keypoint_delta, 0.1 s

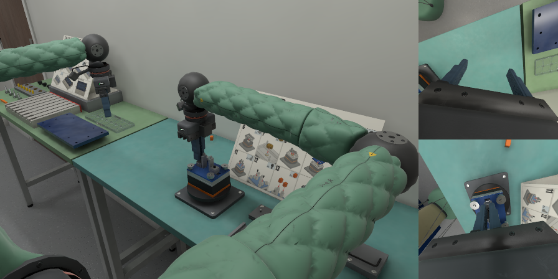R -56 500 868, 0 100 0, 68 0 73, 7. L -378 423 1087, 0 100 0, -29 0 96, 88. Camera 1487, -2 46 89, 100 5 0

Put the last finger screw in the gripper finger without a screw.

R500503501505499504496499494 L500500500
